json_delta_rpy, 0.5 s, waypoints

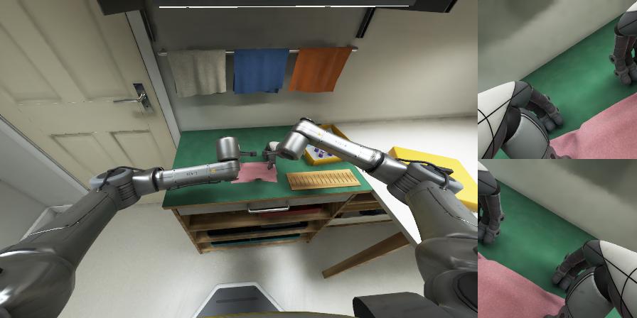R 643 -176 18, 5 11 -99, 100 -3 5, 45, tips 14 20 134, 25 82 135, 7 82 135, -11 82 131. L 646 -31 19, 5 -10 -99, -100 0 -5, 45, tips 14 -21 134, 25 -82 135, 6 -82 136, -11 -83 132. Base. Head -4 45. Camera 137 -6 566, 70 -4 -71, -6 -100 0

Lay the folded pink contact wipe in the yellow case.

{"right": {"position": {"x": -4.7, "y": -0.2, "z": -2.1}, "rotation": {"roll": -0.4, "pitch": -0.4, "yaw": 0.0}, "grip": 0.34, "thumb": {"thumb_x": 0.6, "thumb_y": 5.5, "thumb_z": -0.1}, "index": {"index_x": 0.0, "index_y": -5.9, "index_z": 0.0}, "middle": {"middle_x": 0.0, "middle_y": -6.4, "middle_z": 0.0}, "ring": {"ring_x": 0.0, "ring_y": -6.6, "ring_z": 0.0}}, "left": {"position": {"x": -4.7, "y": 0.7, "z": -2.1}, "rotation": {"roll": 0.0, "pitch": -0.4, "yaw": 0.0}, "grip": 0.34, "thumb": {"thumb_x": 0.5, "thumb_y": -6.0, "thumb_z": -0.1}, "index": {"index_x": 0.0, "index_y": 6.0, "index_z": 0.0}, "middle": {"middle_x": 0.0, "middle_y": 6.4, "middle_z": -1.0}, "ring": {"ring_x": 0.0, "ring_y": 6.6, "ring_z": 0.0}}, "base": {"forward": 0.0, "left": 0.1, "turn_left": 0.0}}
